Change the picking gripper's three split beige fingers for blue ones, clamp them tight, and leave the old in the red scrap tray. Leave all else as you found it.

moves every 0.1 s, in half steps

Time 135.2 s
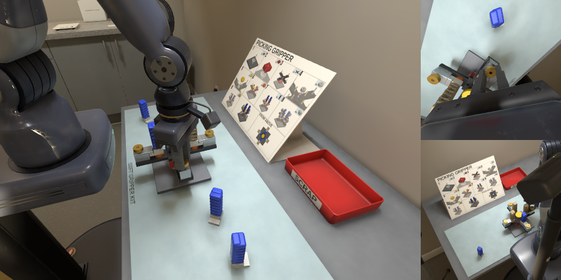C537 R479590346500600500468500405024e445454349

hold
R502500499500500500510
hold
hold
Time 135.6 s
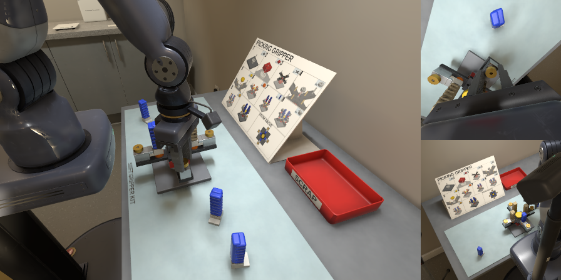C537 R479590346500600500468500405034e445454349

R497500499
R497500499500524500500
R499498498502564499500
R500498500502590499500
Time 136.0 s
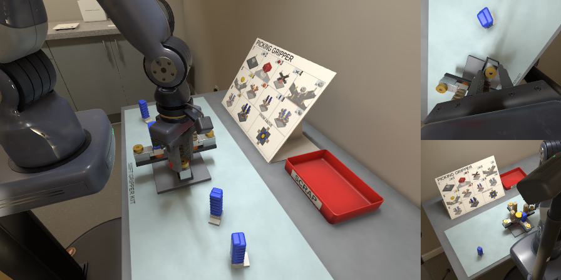C537 R479590346500600501440501420034e445454348

R500500500500600500500
R500500500500600500500
R500500500500600500500
R497500499500600500500
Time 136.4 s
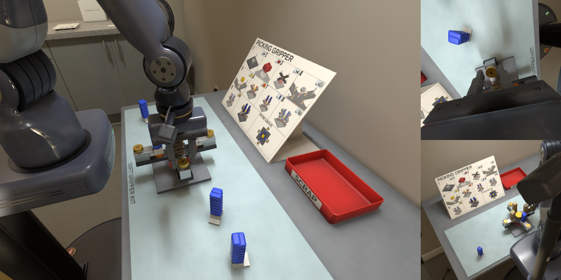C537 R479590346500600500402500482034e445454348

R497500499501602502500
R500498500501602502500
R500498500500602500500
R500500500500600500500
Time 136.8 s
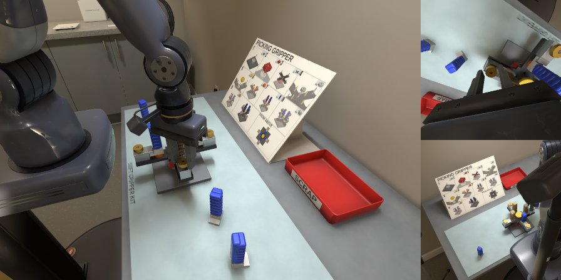C537 R479590346500600500412500547034e445454349

R499500498500602500500
R499500498500600500500
R498500501502602499500
R498500501502600499500
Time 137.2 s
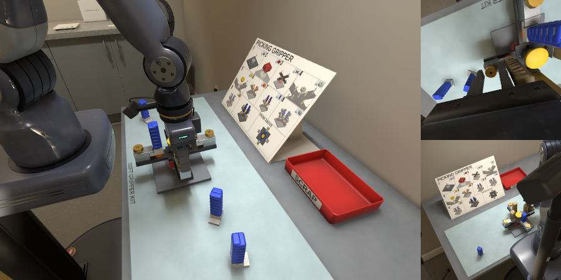C537 R479590346500600500478500598034e445454348

R499498498500600500500
R499498498500602500500
R500500500500600500500
R500500500503600501500
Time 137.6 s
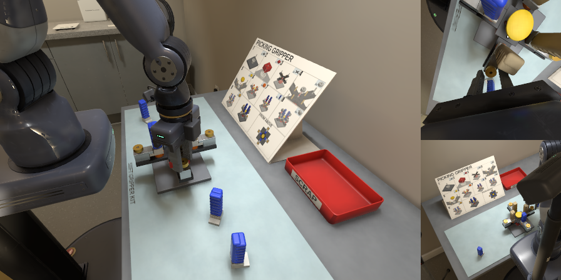C537 R479590346500600500551500586034e445454349

R500500500502602499500
R500500500500600500500
R498500501500600500500
R500500500500580500500
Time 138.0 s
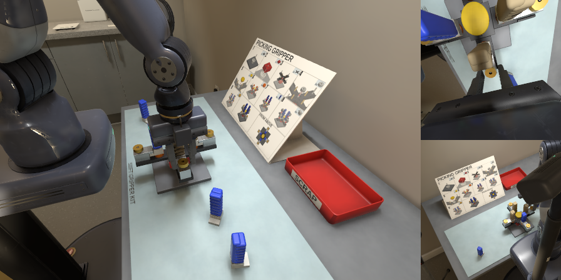C537 R479590346500600500596500528034e445454349

R499498498500538500500
hold
hold
R500500500500500500467
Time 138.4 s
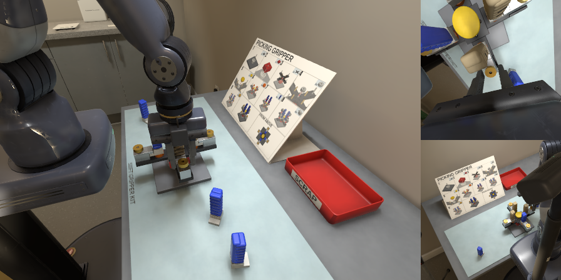C537 R479590346500600500598500519033e445454349

hold
hold
hold
hold
hold
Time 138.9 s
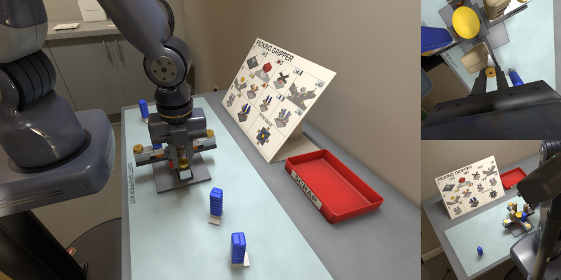C537 R479590346500600500598500519022e445454349

R500500500502476499500
R500500500500432500500
R500500500500402500500
R500500500500392500500
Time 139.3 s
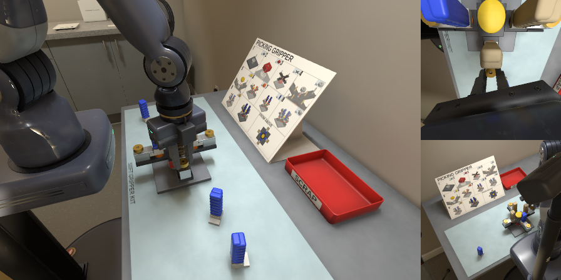C537 R479590346500600500575500566022e445454348

R500500500500392500500
R500500500500392500500
R500500500500392500500
R500500500499392498500
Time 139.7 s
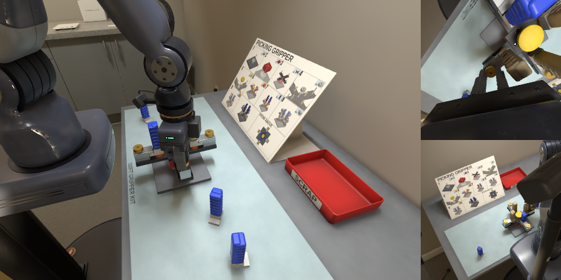C537 R479590346500600500503500600022e445454348

R500500500499392498500
R499500498500390500500
R499500498500390500500
R499500498499392498500
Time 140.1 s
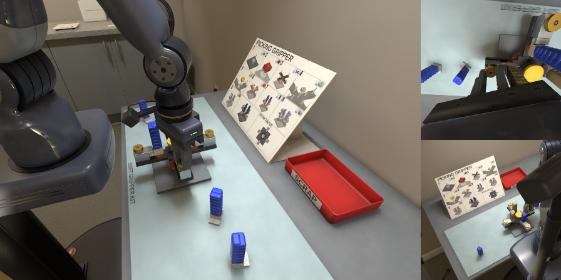C537 R479590346500600500429500570022e445454348

R499500498499392498500
R499500498498392501500
R500500500498392501500
R500500500500392500500
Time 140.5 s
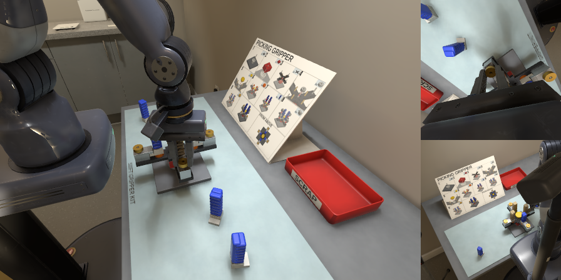C537 R479590346500600500400500496022e445454349

R499500498499418498500
R499500498499460498500
hold
hold
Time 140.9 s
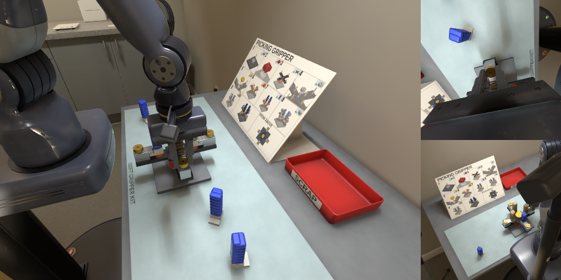C537 R479590346500600500405500469022e445454348

R500500500500500500512
hold
hold
R499498498
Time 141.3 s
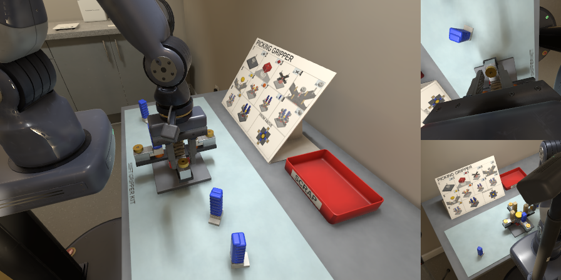C537 R479590346500600500405500468034e445454349

R499500498
R499508498
R498518501
R498520501
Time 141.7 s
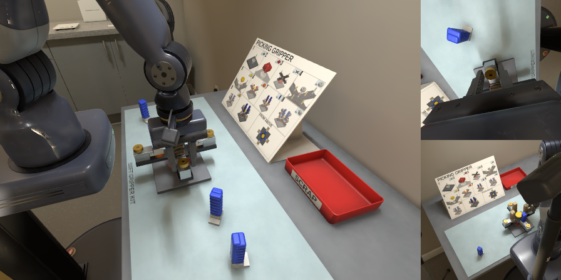C537 R479592346500600500405500468034e447455348

R500518500
R499512498
hold
hold
hold
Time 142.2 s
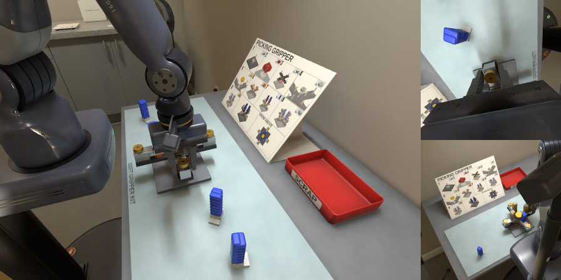C537 R479595346500600500405500468034e450456348

R498498501500500500466
hold
R500500500
hold
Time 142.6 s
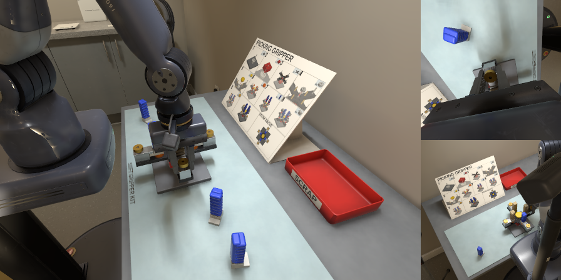C537 R479594346500600500405500468026e450456348

R500498500
R500496500
R500494500
R499492498
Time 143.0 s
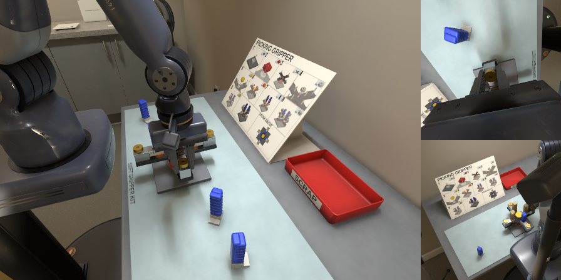C537 R479594346500600500405500468026e449456348

R499494498
hold
hold
R500482500
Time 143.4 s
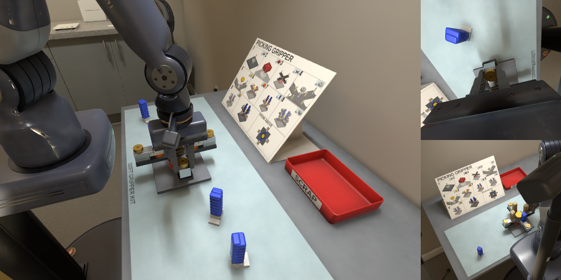C537 R479593346500600500405500468026e448456348

R499470498500506500500
R499476498500532500500
R499490498501562502500
R500496500500584500500
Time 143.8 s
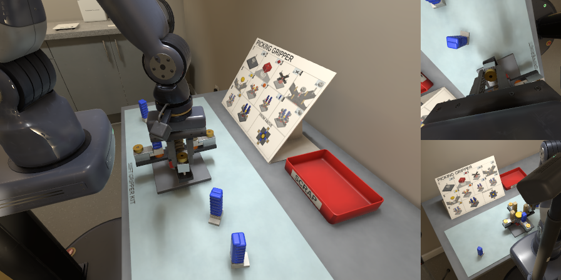C537 R479589346500600500400500493026e444453348

R500500500500596500500
R500504500502604499500
R500508500502602499500
R498510501500588500500
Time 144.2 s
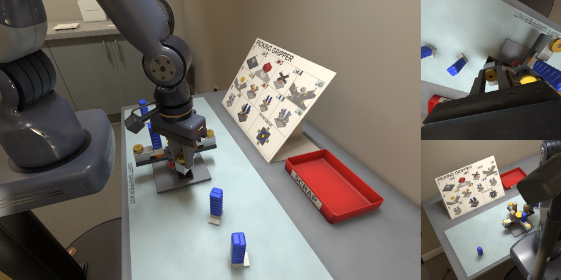C537 R479590346500600500421500562026e445454348

R498512501501566502500
R500514500500536500500
R499516498500512500500
R497510499
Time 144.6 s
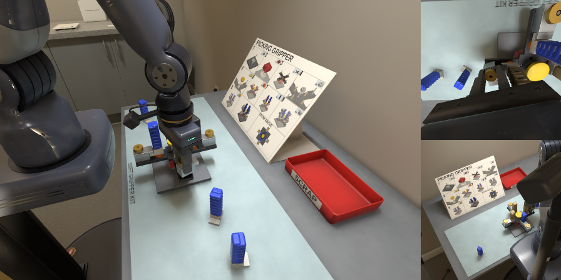C537 R479593346500600500445500583026e448456348

hold
R500500500
hold
R500500500500500500510
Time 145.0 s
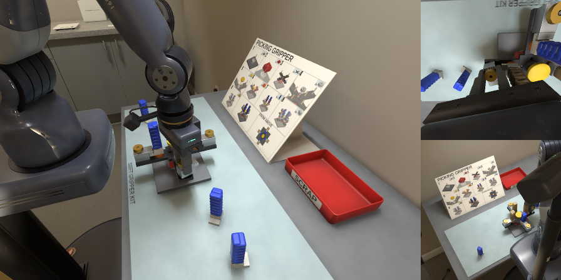C537 R479593346500600500445500583026e449456348

R500500500500502500508
hold
hold
R497496499500498500500
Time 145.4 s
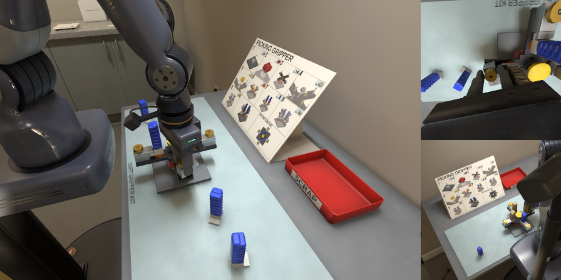C537 R479593346500600500445500584034e449456348

R497482499500492500500
R499468498500482500500
R500470500500452500500
R500482500500420500500
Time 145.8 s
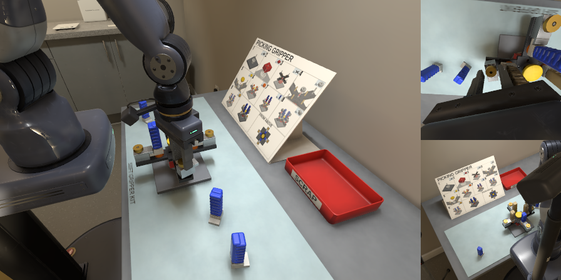C537 R479588346500600500431500572034e443453349

R500488500500404500500
R500488500500402500500
R497486503499402498500
R496486510499404498505
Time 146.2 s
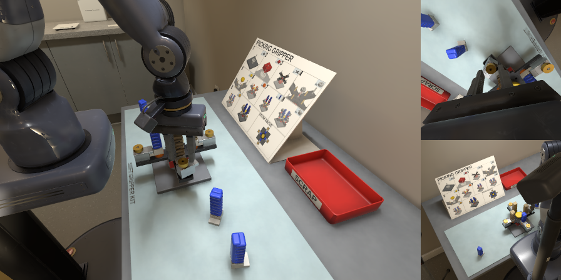C537 R479586346500600500400500507034e440452349

R489486526500428500500
R485486541500454500500
R482492546500478500500
R485496543
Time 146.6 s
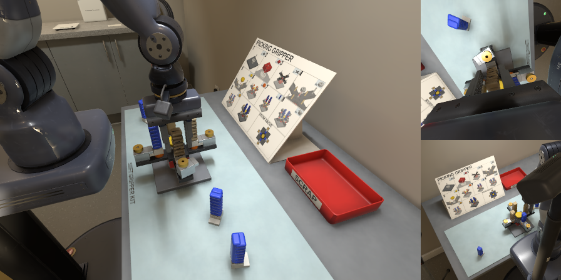C537 R476583354500600500405500468039e436450353

R491500525
hold
hold
hold
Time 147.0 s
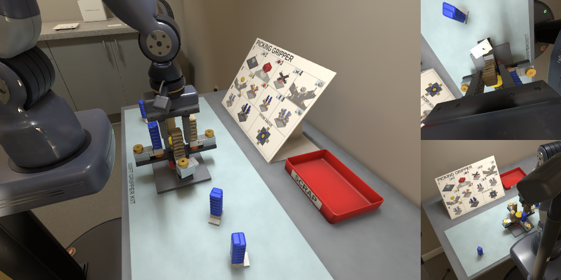C537 R475583357500600500405500469039e435450354

R499500498500500500462
hold
R500498500
hold
